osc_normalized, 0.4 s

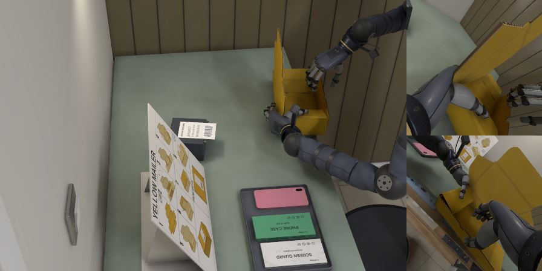R 365 -128 905, 10 2 -99, 84 54 10, 58, tips 15 10 124, 21 83 126, 4 83 125, -12 83 122, -27 86 109. L 466 -35 862, -32 -93 -20, -95 29 13, 96, tips 18 9 123, 21 -105 125, 4 -107 125, -12 -107 122, -28 -105 102. Base. Camera 419 1451 2017, 17 -74 -65, -98 -21 -1

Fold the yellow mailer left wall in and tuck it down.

[-0.011, 0.258, 0.063, -0.072, -0.063, 0.655, -0.20, 0.000, 0.000, 0.000, 0.000, 0.000, 0.000, 0.000, 0.000, 0.000, 0.000, 0.000, 0.000, 0.000, 0.000, 0.000, 0.000, 0.000, 0.000, 0.000, 0.000, 0.000, -0.99, 0.000, 0.000, 0.000, 0.000, 0.000, 0.000, 0.000, 0.000, 0.000, 0.000, 0.000, 0.000, 0.000, 0.000, 0.000, 0.000, 0.000, 0.000]
